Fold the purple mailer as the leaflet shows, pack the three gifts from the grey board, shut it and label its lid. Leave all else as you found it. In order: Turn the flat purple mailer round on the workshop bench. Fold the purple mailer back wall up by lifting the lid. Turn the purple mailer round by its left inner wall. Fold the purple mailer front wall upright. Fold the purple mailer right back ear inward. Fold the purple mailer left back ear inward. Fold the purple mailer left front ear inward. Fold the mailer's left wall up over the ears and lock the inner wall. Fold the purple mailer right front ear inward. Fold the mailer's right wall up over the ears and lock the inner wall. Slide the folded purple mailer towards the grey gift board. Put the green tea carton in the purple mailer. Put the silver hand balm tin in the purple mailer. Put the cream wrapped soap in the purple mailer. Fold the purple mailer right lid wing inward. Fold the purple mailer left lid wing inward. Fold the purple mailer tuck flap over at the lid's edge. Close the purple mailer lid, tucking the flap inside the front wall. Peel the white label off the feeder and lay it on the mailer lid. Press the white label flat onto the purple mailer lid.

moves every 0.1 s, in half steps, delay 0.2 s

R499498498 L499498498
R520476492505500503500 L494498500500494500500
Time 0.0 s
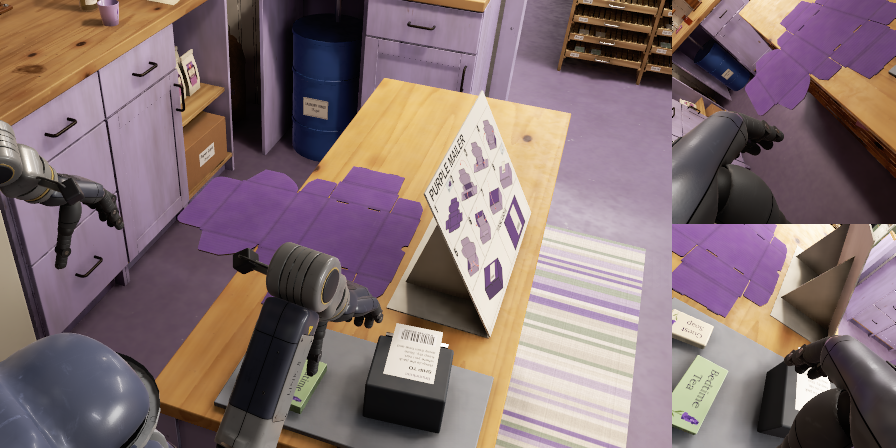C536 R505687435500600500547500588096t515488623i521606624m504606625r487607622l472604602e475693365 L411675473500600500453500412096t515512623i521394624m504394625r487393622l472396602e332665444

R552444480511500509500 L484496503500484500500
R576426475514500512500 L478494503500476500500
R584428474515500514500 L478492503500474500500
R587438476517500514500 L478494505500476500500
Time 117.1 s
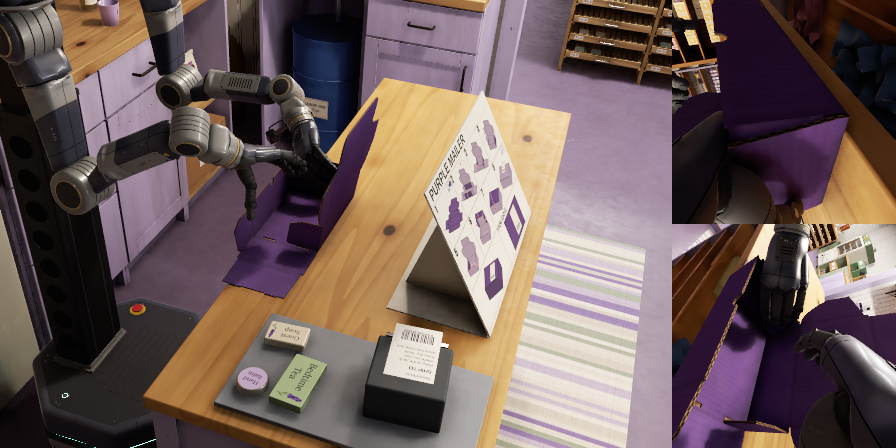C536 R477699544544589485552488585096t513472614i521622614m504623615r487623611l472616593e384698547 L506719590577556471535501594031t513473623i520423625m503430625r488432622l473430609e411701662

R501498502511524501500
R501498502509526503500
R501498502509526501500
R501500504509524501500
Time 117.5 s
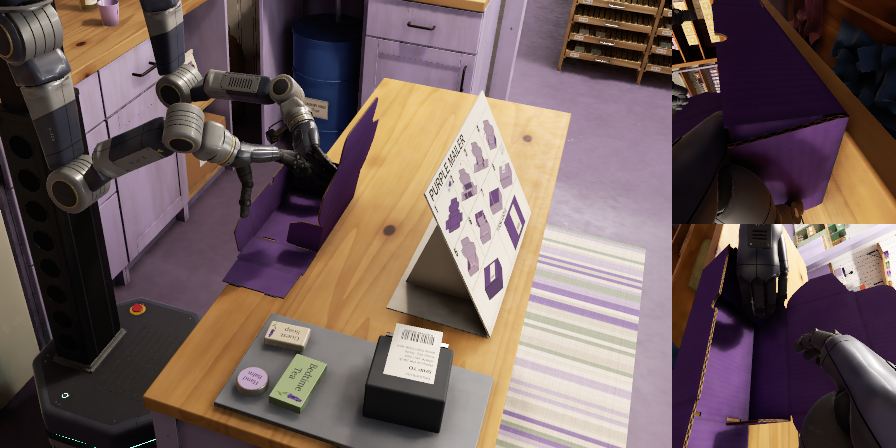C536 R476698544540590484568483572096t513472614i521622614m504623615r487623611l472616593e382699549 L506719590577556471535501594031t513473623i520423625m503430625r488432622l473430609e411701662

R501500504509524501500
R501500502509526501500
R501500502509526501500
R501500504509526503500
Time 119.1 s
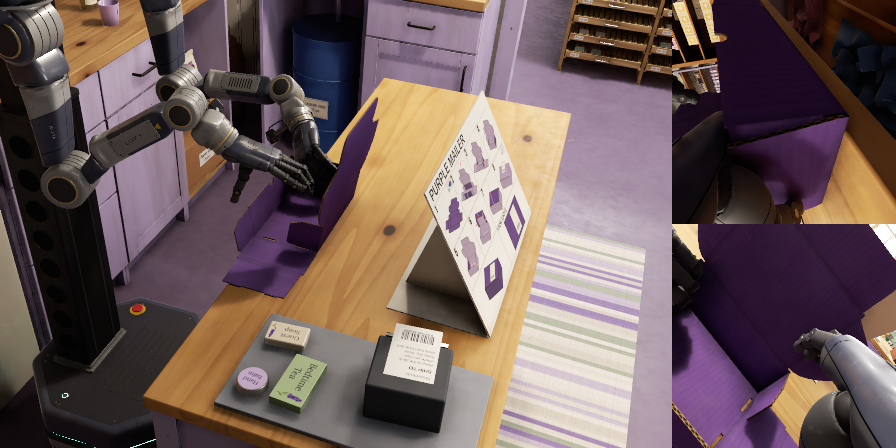C536 R476700546522597487597477495096t513472614i521622614m504623615r487623611l472616593e376701555 L506719590577556471535501594031t513473623i520423625m503430625r488432622l473430609e411701662

R506510505509526501500
R506512506509524501500
R504512507509526503500
R504510505507520502500
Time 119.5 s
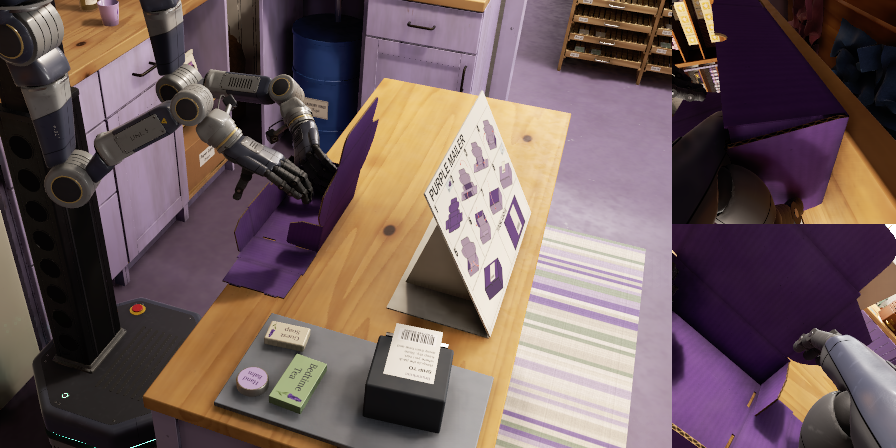C536 R476702547518598490595480475096t513472614i521622614m504623615r487623611l472616593e378700556 L506719590577556471535501594031t513473623i520423625m503430625r488432622l473430609e411701662

hold
hold
hold
hold
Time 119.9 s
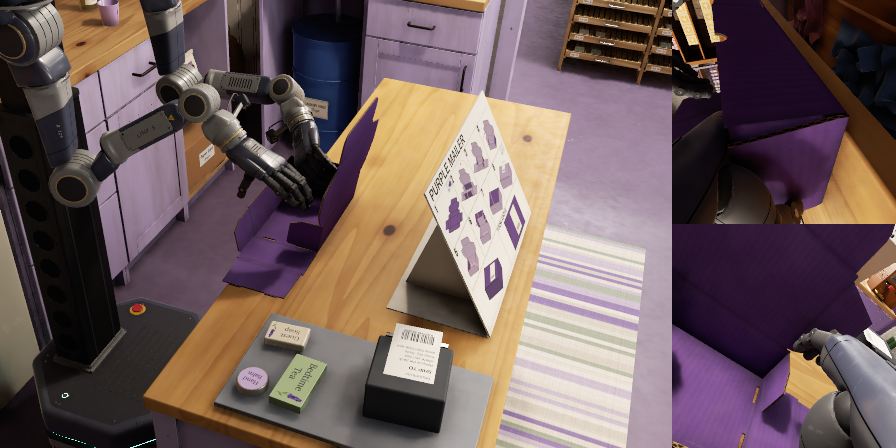C536 R477704548516598493590482461096t513472614i521622614m504623615r487623611l472616593e379700556 L506719590577556471535501594031t513473623i520423625m503430625r488432622l473430609e411701662

hold
R505502503
hold
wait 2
R503526497502502501500 L499516498496500507500t501496500i501503500m500502500
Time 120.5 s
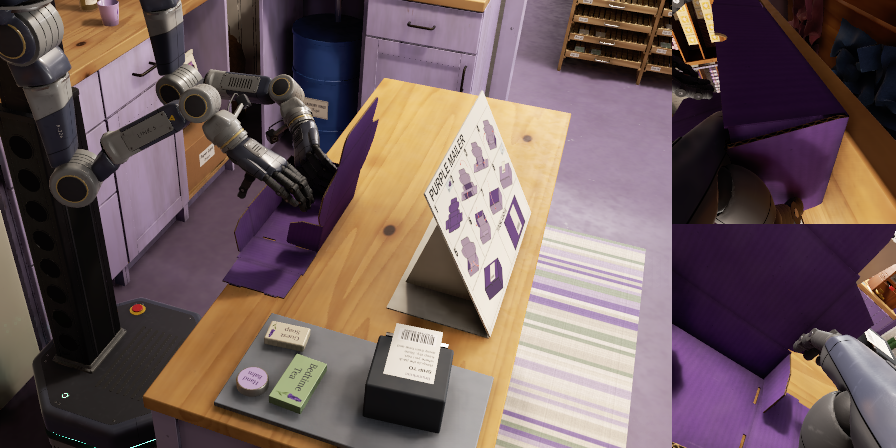C536 R477705548516598493591482461096t513472614i521622614m504623615r487623611l472616593e379700556 L506719590577556471535501594031t513473623i520423625m503430625r488432622l473430609e411701662

R503548497 L500506494493502519500t500501500i500501500m500501500
R501540498 L500494487492504523500t500501500i500498500m500498500r500498500l500498500
R499520498 L498486486492502521500t501501499i500497500m500496500r500497500l500497500
L496486493495502512500t501501500i500496500m500495500r500495500l500495500
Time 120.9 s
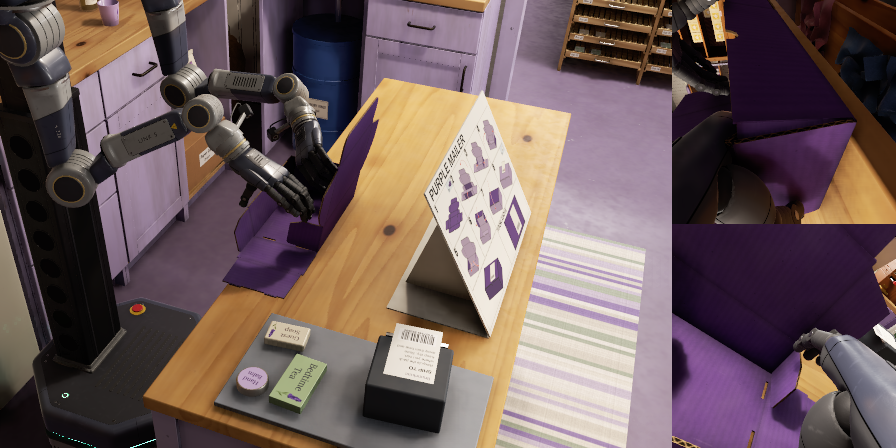C536 R478711548515599494590484460096t513472614i521622614m504623615r487623611l472616593e377701556 L506719589571563469535507593034t513476624i520423625m503430625r488432622l473430609e413700662

R494502502 Li500497500
Rm500499500 Lr500498500l500498500
Lt499499499
hold
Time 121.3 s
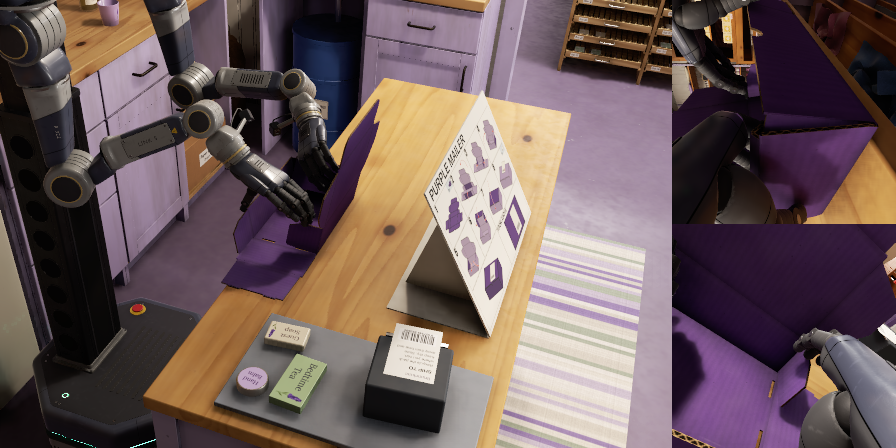C536 R478713548516599493590483460096t513472614i521622614m504624615r487623611l472616593e376701557 L506717588566567466535512593043t514479624i519417625m503425625r488427622l473425609e418700663

L499500498t499498499
R496500499m501498501
Li500501500
hold
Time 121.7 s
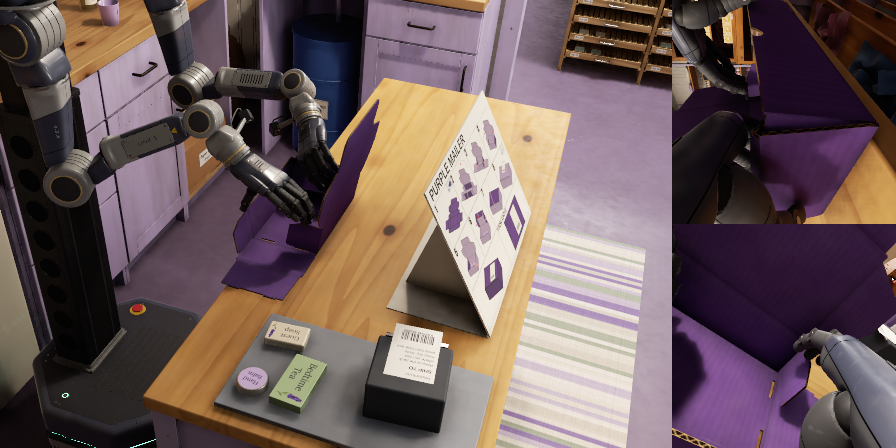C536 R478713548516599493590483460096t513472614i521622614m504623615r487623611l472616593e375701557 L506717588566567466535512593043t513479623i519417625m503425625r488427622l473425609e418699662

Lt500497500
Rm500501500 Li500502500
hold
R498494501
R498488501
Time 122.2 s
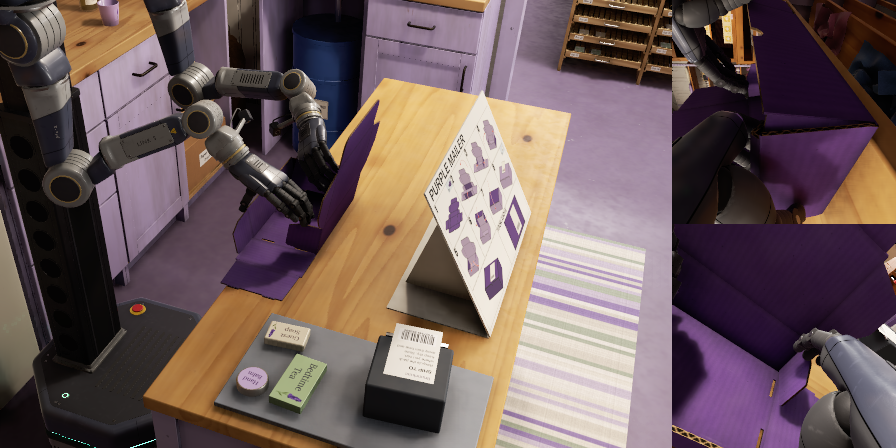C536 R478713548515599494590483460096t513472614i521622614m505622615r487623611l472616593e375701557 L506717588566567466536512593042t513478623i519417625m503425625r488427622l473425609e418699662

R497490497 Li500502500
R495496491500502500500
R495502491 Li500503500
R494506495
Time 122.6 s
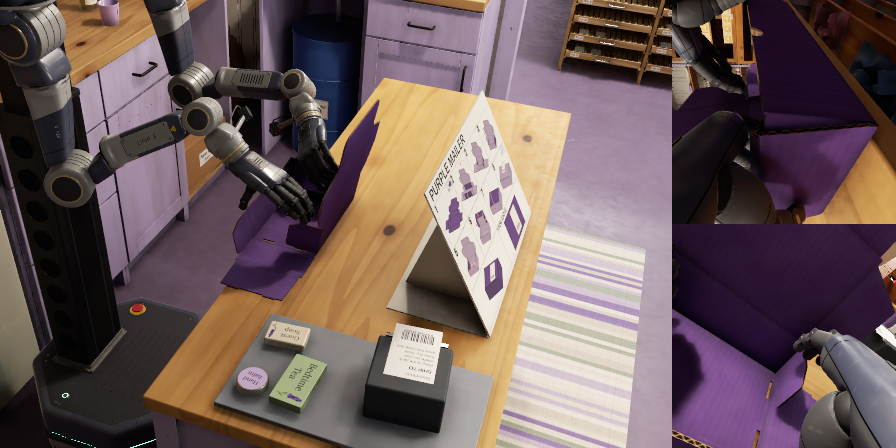C536 R477711547515599493590483460096t513472614i521622614m505622615r487623611l472616593e376701557 L506717588566567466535512593042t513478623i519417625m503425625r488427622l473425609e418699662

R494508500499500498500
R492506502
R489504504m499500500 Lt501497500
R489504504m499499500 L498500501
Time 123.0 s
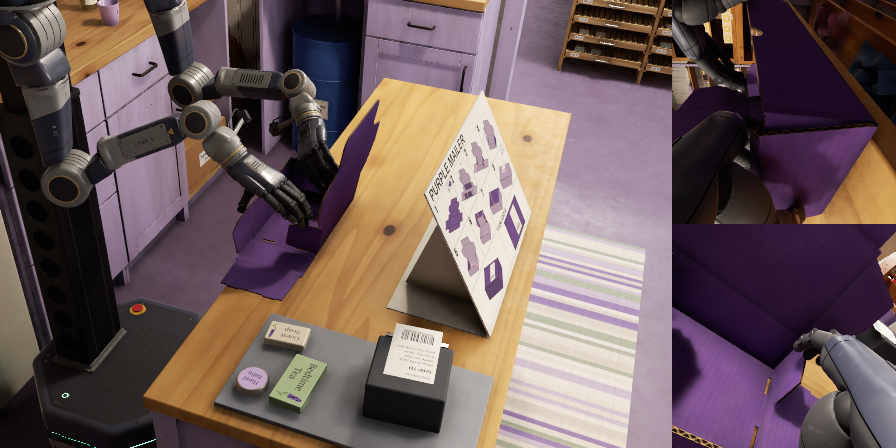C536 R477712546516598493590482460096t513472614i521622614m505623615r487623611l472616593e374701557 L506717588566567466535512593042t513478623i519418625m503425625r488427622l473425609e418699662

R492504502
Rm500498500
hold
Rm500497501
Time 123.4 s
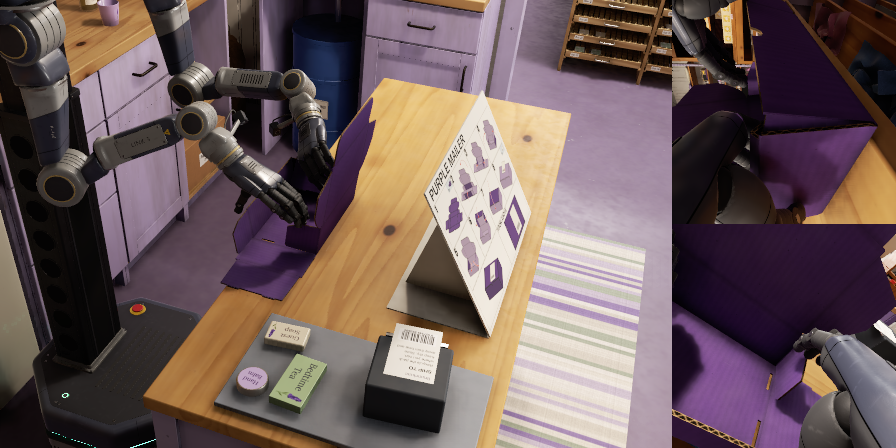C536 R475713547517598493590482460096t513472614i521622614m504624614r487623611l472616593e372701558 L506717588566567466535512593041t513478624i519418625m503425625r488427622l473425609e418699662

Lt501498499
Rt502505504i500493506m500491507r500491506l500492507
R500498500t502512507i500489508m500488508r500488508l500488509
R500498500i500487508m500487508r500488508
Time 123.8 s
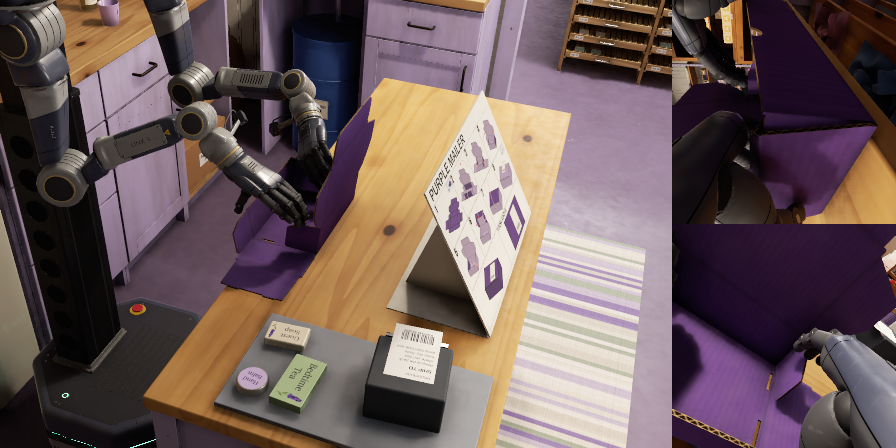C536 R475713547517598493590482460096t514472614i521622614m504623614r487623611l472616593e372701558 L506717588566567466535512593041t513478623i519418625m503425625r488427622l473425609e418699662

R502500499t500507504m500486507r500490505l500496503
R502500499t500504502i500494503m501494503r500495503
R501502498t500503502i500496502m501495503r500497501
R501502498t500503501i500498501m501498501r500497500l500499500
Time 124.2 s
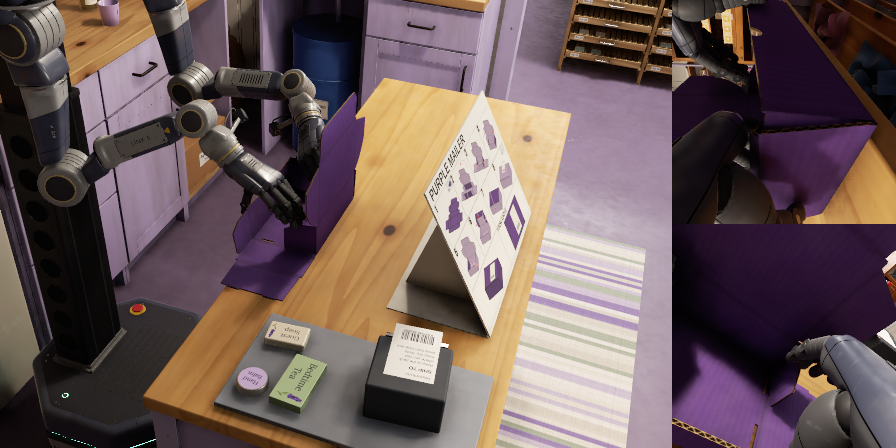C536 R476711547518598492589481460096t515484621i521608623m503611623r487608621l472603603e373701557 L506717588566567466536512593041t513478623i519418625m503425625r488427622l473425609e418699662

R501502498t500506501i500498500m500497500
R502500499t500508502i500497501m500496501r500496500l500498501 Lt500498500i500501500
R504498499
R503498497t500505502i500497501m500496502
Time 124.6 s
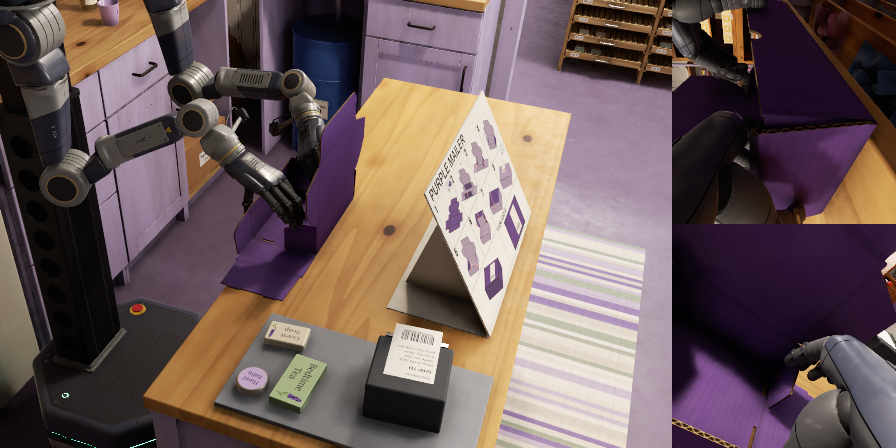C536 R476711546517598493590481460096t515489622i521604624m504609623r487604621l472602603e374701557 L506717588566567466536512593041t513478623i519418625m503425625r488427622l473425609e418699662

R503498497t500505502r500499500l500499501
R501498498t500509502i500496501m500491501r500498500l500498501
R500498500t500511503i500493502r500494500l500495503
hold
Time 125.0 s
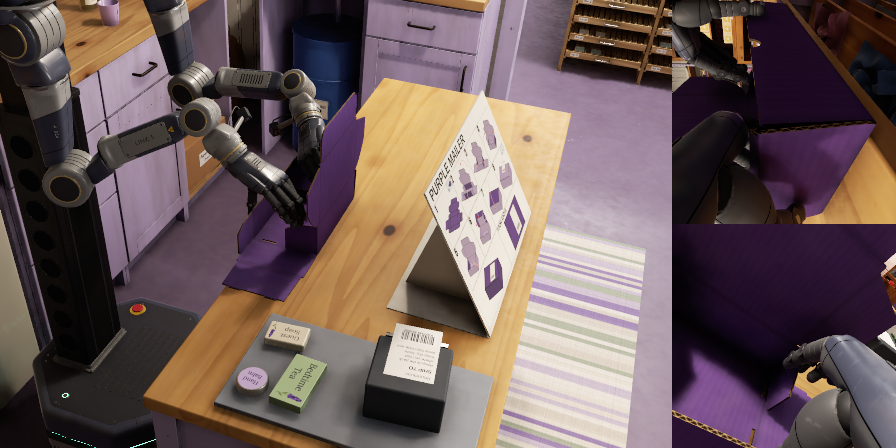C536 R477710546517598493590482460096t515493624i521601625m504607625r487602621l472601604e375701557 L506717588566567466535512593041t513478623i519418625m503425625r488427622l473425609e418699662

Rt501505501i500497500r500496500
Rt501489497i500509498m500504500r500506500l500506497
Rt501485496m500507500l500507496
Rt501488497m500507500r500506500
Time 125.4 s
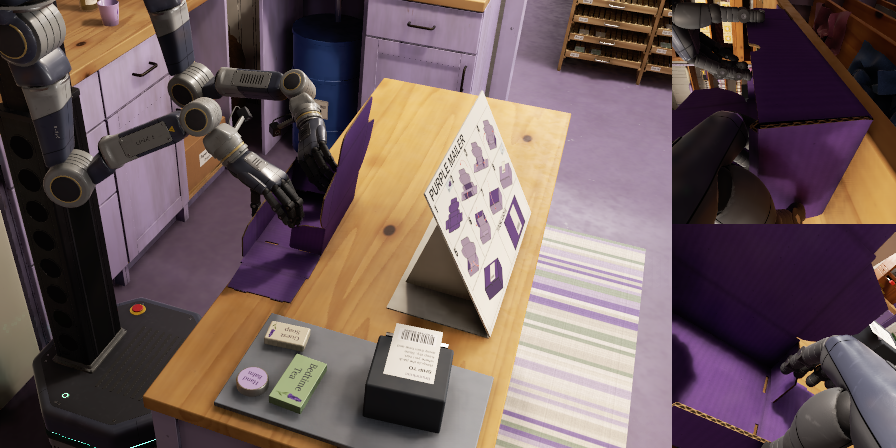C536 R477710546516598493590482460081t514501626i521595627m504599625r487596621l472597606e376701557 L506717588566567466535512593041t513478623i519418625m503425625r488427622l473425609e418699662

Rt500496499m500505500r500504500 Lt500498500
Rt500501500m500503500r500503500 Li501501500
hold
L498498501
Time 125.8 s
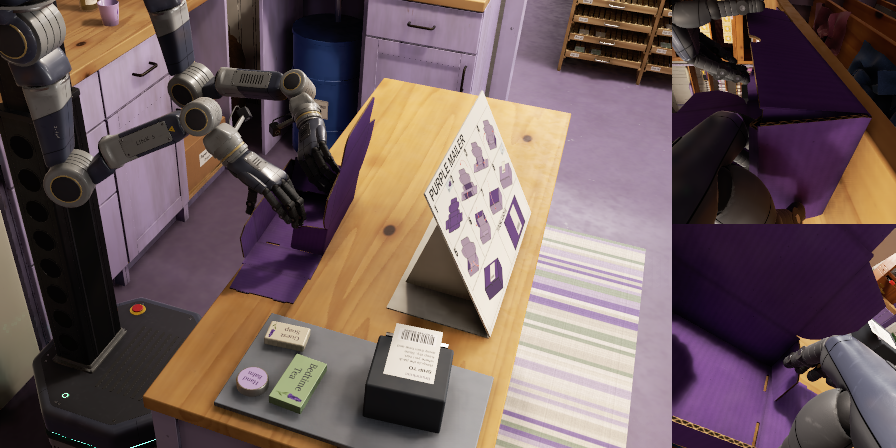C536 R477710546516598493590482460096t515487623i521603625m504606625r487605621l473600604e376701557 L506717588566567466535512593041t513477623i519418625m503425625r488427622l473425609e418699662

Lt500499500
hold
Rm501500500
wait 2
Rm500499500 Lt500499500i500501500
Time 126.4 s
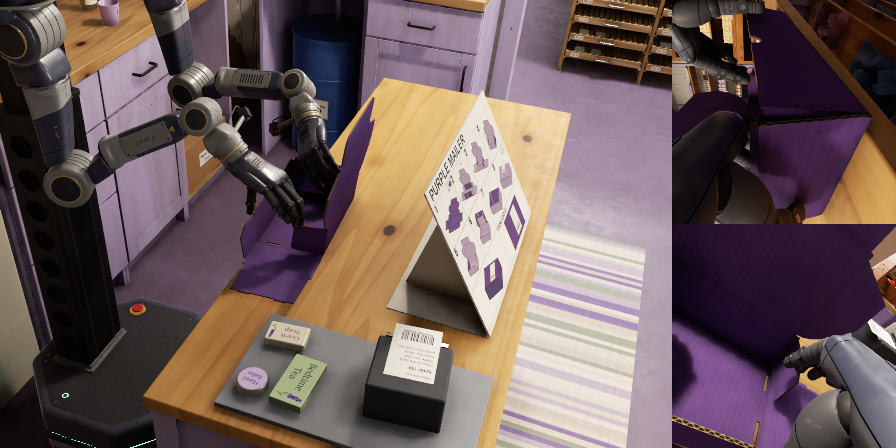C536 R477710546516598493590482460096t515489623i521603625m504607625r487606621l473600604e376701557 L506717588566567466535512593041t513477623i520418625m503425625r488427622l473425609e418699662

R498498501t500496499i500507497m500504498r500505498l500505497
R494492502t500489494i500513493m500514491r500512494l499515489
R492488502t502482490i500521486m500521485r500520487l498519486 Li499500500
R494490502500498500500t499482487i500519487m500515488l497519483
R498494501501498502500i500512490m500509493
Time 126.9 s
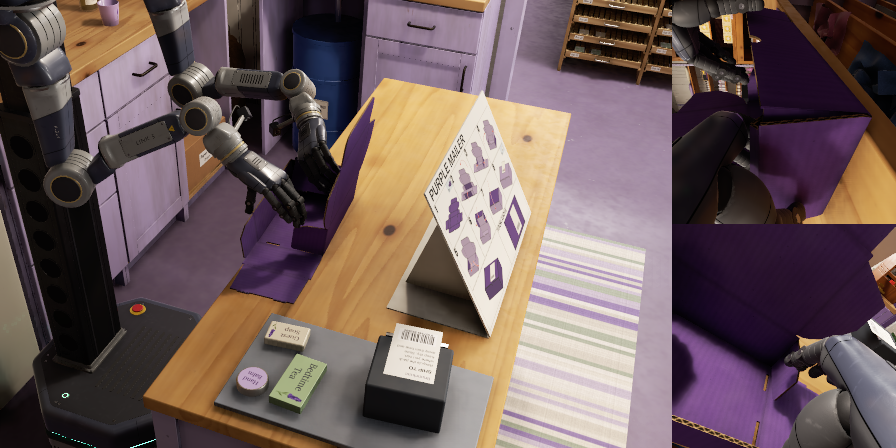C536 R477710546516598493590482460096t515484621i521607624m504612622r487611619l473605602e376701557 L506717588566567466535512593041t513478624i520418625m503425625r488427622l473425609e418699662

R503496497501498502500t499494494i500507494r500505496 Li500501500
R505498494501496502500
R505498494501496502500 Li501501500
R505498494501496502500 Lt500499500
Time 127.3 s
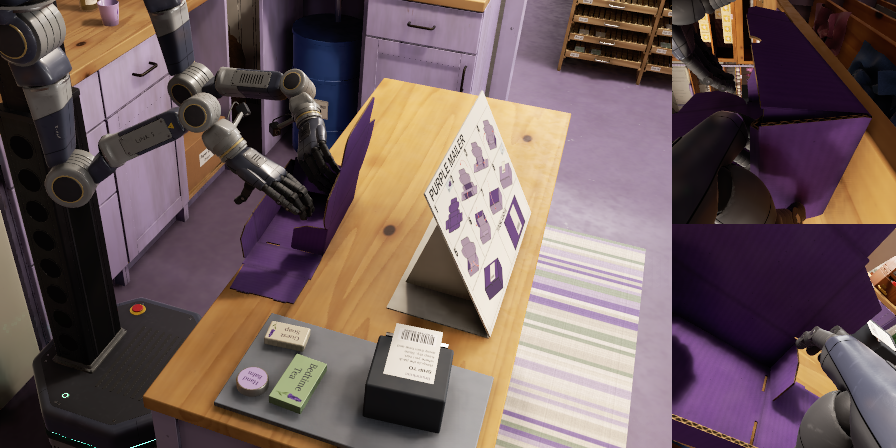C536 R477708546515599494591483461096t515466609i521626610m504628610r487627608l470622587e377701556 L506717588566567466535512593041t513478624i519417625m503425625r488427622l473425609e418699663

R506500494501496504500
R506502494501496504500
R506502494501496502500 Lt500500499i500502500
R505504496501498502500
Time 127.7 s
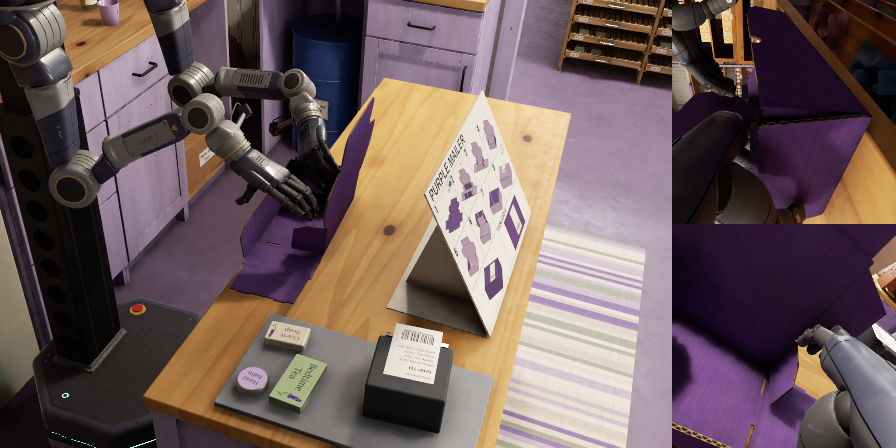C536 R478708545513599495592486464096t515465608i521628609m504629610r487629606l470623586e379700555 L506717588566567466535512593041t513478624i519417625m503425625r488427622l473425609e418699662

R505504496501498504500
R506504498
R506504498501500502500
R506504500501500504500
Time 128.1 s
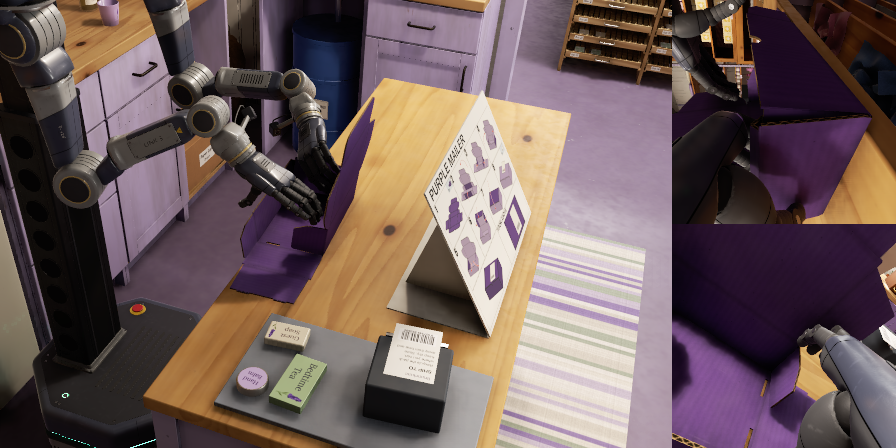C536 R480709544511599496593488466096t515465608i521628609m504629610r487629606l470623586e382700555 L506717588566567466535512593042t513478623i519418625m503425625r488427622l473425609e418699663

R507504502501500504500
R507504502 Lt500499501
R502502501
R498504501500500500500
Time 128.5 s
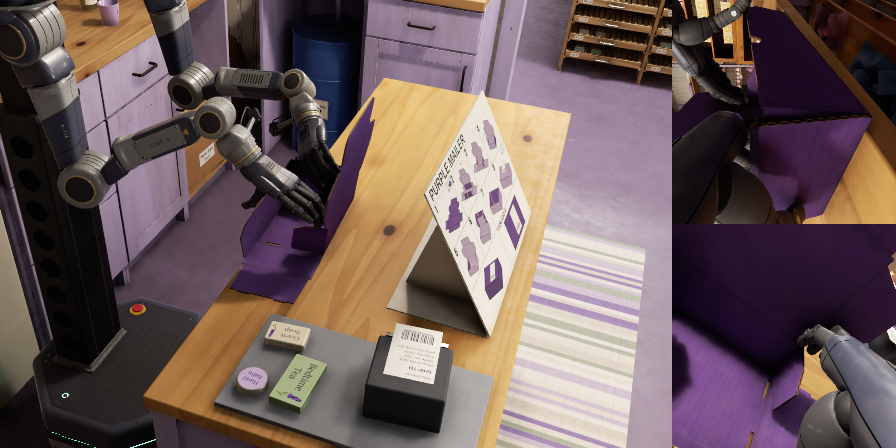C536 R482711543508600497594491466096t515465608i521628609m504629610r487629606l470623586e384699554 L506717588566567466535512593042t513478623i519418625m503425625r488427622l473425609e418699662

R496508501
R496510501
R496508501
R494506502
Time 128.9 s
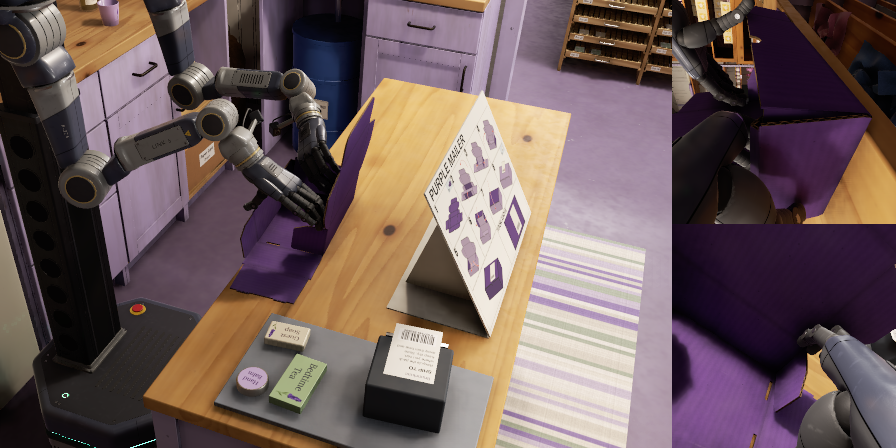C536 R482712544508600497594491466096t515465608i521628609m504629610r487629606l470623586e384699554 L506717588566567466535512593041t513478624i519418625m503425625r488427622l473425609e418699662

R492506502t500501501 Lt500499499
R490508503 Li501502499
R490508503m499498501
R492506502
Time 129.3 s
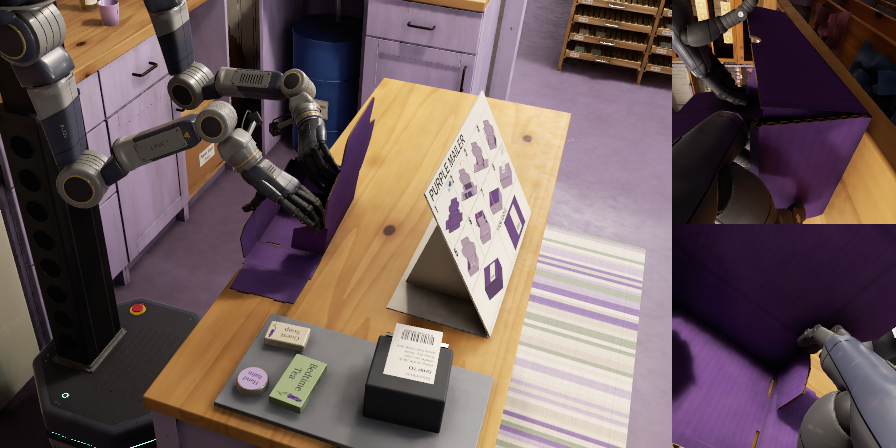C536 R482713544508600497594491466096t515465607i521628609m504630609r487629606l470623586e383699554 L506717588566567466535512593041t513478624i519418625m503425625r488427622l473425609e418699662

Rm499495503 Li500501500
hold
R496504499m500494503
Rm500494503
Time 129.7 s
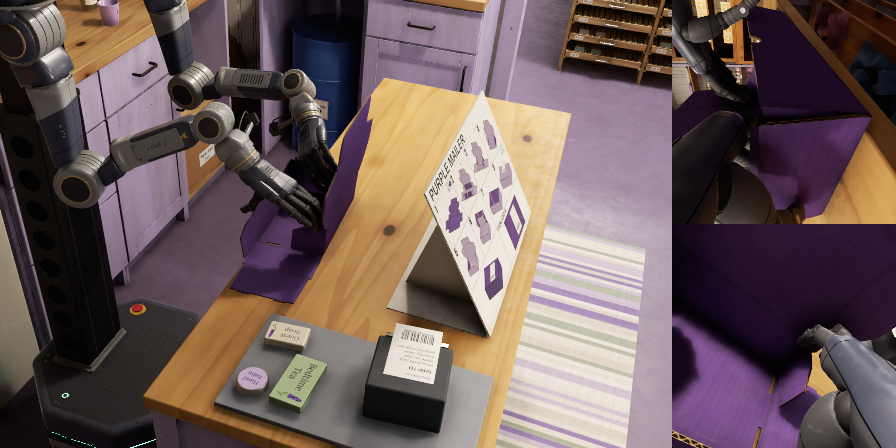C536 R481713544509600496594490466096t515465608i521628609m504632608r487629606l470623586e382700555 L506717588566567466535512593041t513478623i520418624m503425625r488427622l473425609e418699662

Rm500493503 Li500501501
hold
Ri500495504m500493505r500495504l501497504
R498504501m500495504 Lt500500501
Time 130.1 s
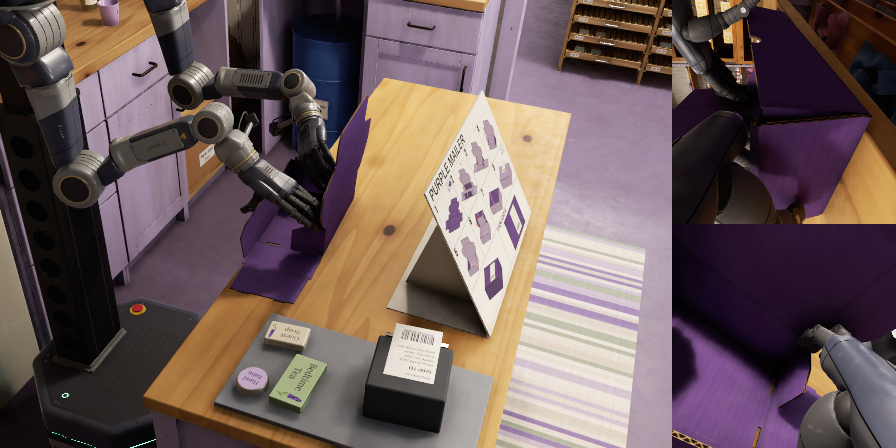C536 R481713544509599496594490466096t515465608i521628609m504630609r487629606l470623586e381700555 L506717588566567466535512593041t513478623i520418625m503425625r488427622l473425609e418699663

Rm500495504 Li499501500
R500506500t500502502m500498501r500496503l501498502
Rt500505504i500498501
Rt500506504i500497501m500496502r500497502l500499501
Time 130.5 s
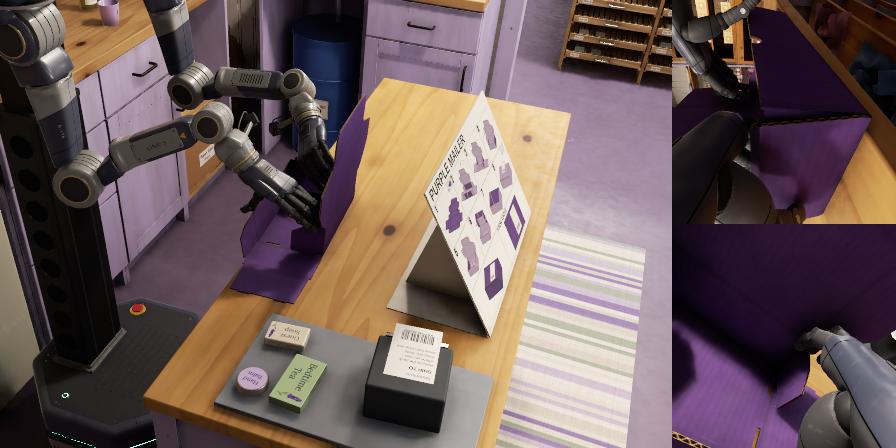C536 R481713544510599496593490466096t515465608i521623612m504629610r487624610l471619591e381700555 L506717588566567466536512593041t513478624i519418625m503425625r488427622l473425609e418699662

Rl500499501 Lt500500499
Ri500499501r500499501 Li501501500
Lt500499499
hold
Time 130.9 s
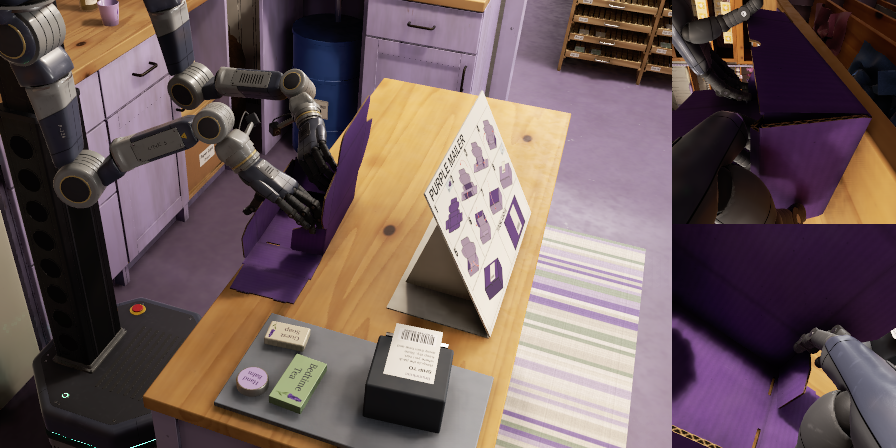C536 R481713544509599496593490466096t515470611i521620614m504630609r487621613l472617593e382700555 L506717588566567466536512593042t513478624i519418625m503425625r488427622l473425609e418699662

hold
L499500498504498501500t502503501i502500500m501505500r500505500l500505500
L502500499506496500500
L502502499508496500500m501505500r500505500l500505500
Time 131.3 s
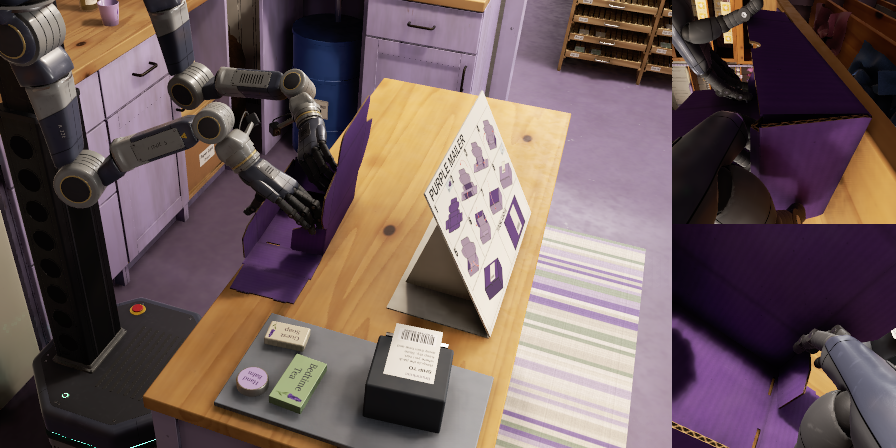C536 R481713544509599496593490466096t515471612i521621614m504630609r487620613l472617593e382700555 L506717588566567466535512593042t513478623i519418625m503425625r488427622l473425609e418699662

L502502499509496501500t501496500i500503500m500501500r500498500l500497500
L502500501509496501500t501493499i500504500
L502500501508496500500
L500502500508496500500t500495499i500504500m500503499r500501500l500501500
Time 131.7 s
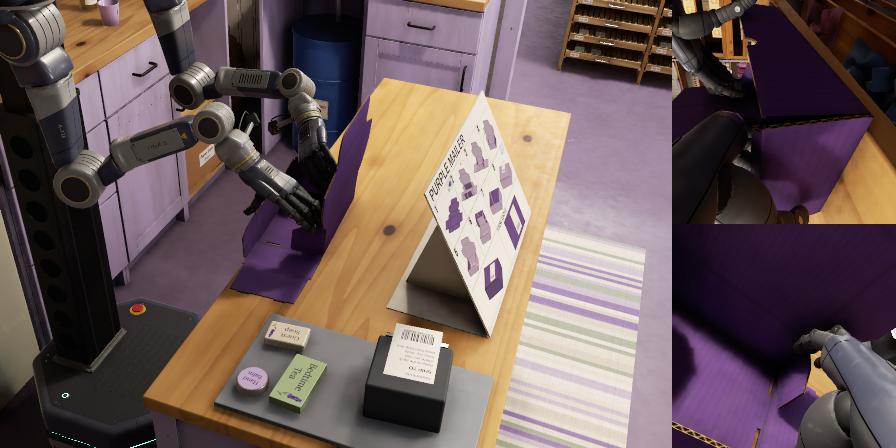C536 R481713544509599496593490466096t515471612i521621614m504630609r487620613l472617593e382700555 L506718588566570472533507594041t515480624i521419625m504429625r488431622l473429609e419699662

L500502500509496501500t500495500i500504500
L501500502t500494500i500505500m500503500
L502500506t500494500i500505500m500503500r500501500l500502500
L502500508t501492498i500506499m500505499r500502500l500502500
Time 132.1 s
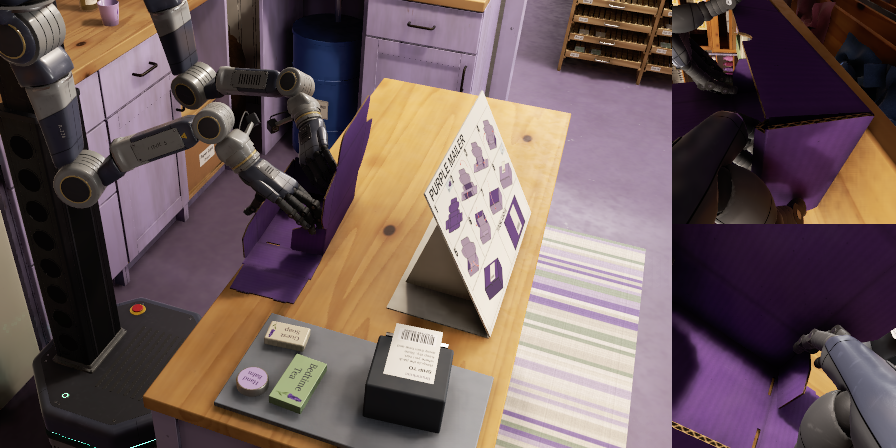C536 R481713544509599496593490466096t515471612i521621614m504630609r487620613l472617593e382700555 L507718588566572479530501595033t515474623i521422625m504430625r488430622l473427609e421699662

L500500506t501492498i500506499m500506499r500503500l500503500
L500498506t501492498i500507499m500507499r500503500l500503500
L500500506t500492498
L501504504502500506500t500492498i500505499m500507498r500502500l500502500
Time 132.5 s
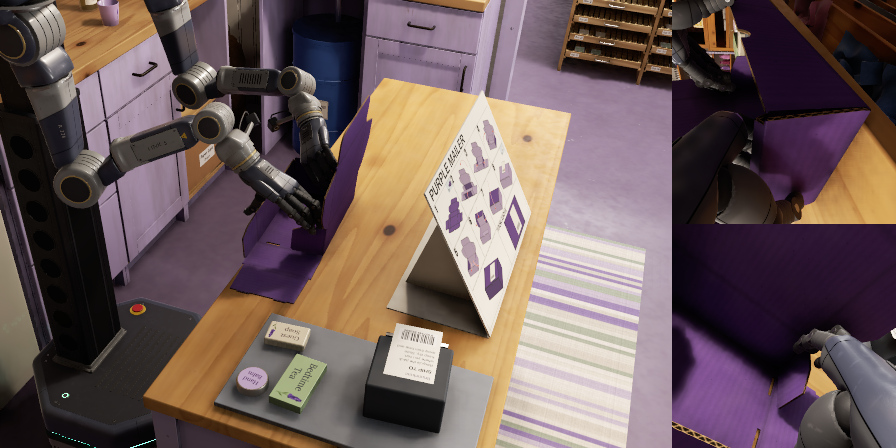C536 R481713544509599496593490466096t515471612i521621614m504630609r487620613l472617593e382700555 L507718589566572479530500595024t516468623i521427625m504432625r488432622l473430609e421699662

L500510500504500513500t500492498i500505500m500508498r500503500l500503500
L499512498507500517500i500505499
Rt500501501 L499514498507500517500t502495499i500502500m501504499
L499514498505500515500t502492497i500502499
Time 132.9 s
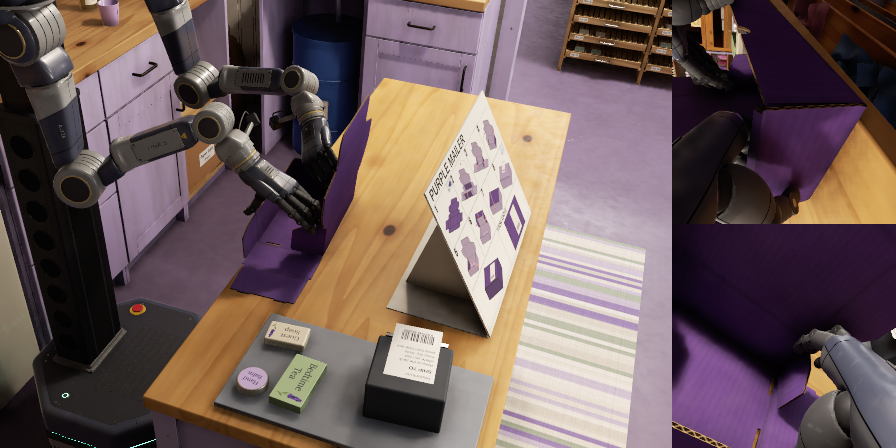C536 R481713544509599496593490466096t515471612i521621614m504630609r487620613l472617593e382700555 L508719590563575480530500596013t515463622i521433624m504437624r488435622l473433609e423698662

Rt500501501i500499500 L498512499505500515500t503489496i500503499m500503499
Rt500501501 L498508499
Rm500495503 Lt503487496i499504499m500506498r500502500l500503500
Lt503487496i499504500
